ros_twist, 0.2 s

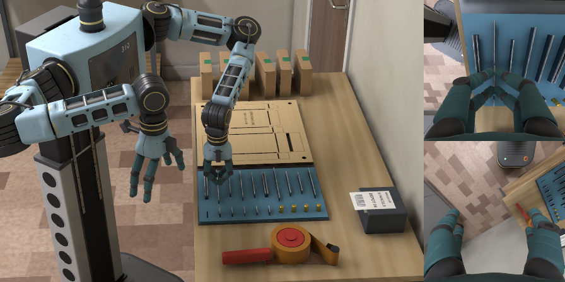R 437 -255 1168, 0 0 -100, 0 100 0, 112, tips 19 -66 131, 19 66 131, -19 66 131, -19 -66 131. L 351 135 871, 1 0 -100, 83 56 0, 0, tips 19 6 130, 19 -6 131, -19 -5 130, -19 5 130. Base. Camera 1151 -1137 2056, -44 69 -57, 85 53 -2

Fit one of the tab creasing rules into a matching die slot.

right_twist: {linear: {x: 0.000, y: 0.000, z: 0.000}, angular: {x: 0.00, y: 0.00, z: 0.00}}
right_gripper: {position: 0.112}
right_thumb: {thumb_x: 0.000, thumb_y: 0.000, thumb_z: 0.000}
right_index: {index_x: 0.000, index_y: 0.000, index_z: 0.000}
right_middle: {middle_x: 0.000, middle_y: 0.000, middle_z: 0.000}
right_ring: {ring_x: 0.000, ring_y: 0.000, ring_z: 0.000}
left_twist: {linear: {x: -0.067, y: 0.225, z: 0.000}, angular: {x: 0.00, y: 0.00, z: 0.00}}
left_gripper: {position: 0.000}
left_thumb: {thumb_x: 0.000, thumb_y: 0.000, thumb_z: 0.000}
left_index: {index_x: 0.000, index_y: 0.000, index_z: 0.000}
left_middle: {middle_x: 0.000, middle_y: 0.000, middle_z: 0.000}
left_ring: {ring_x: 0.000, ring_y: 0.000, ring_z: 0.000}
cmd_vel: {linear: {x: 0.000, y: 0.000}, angular: {z: 0.00}}
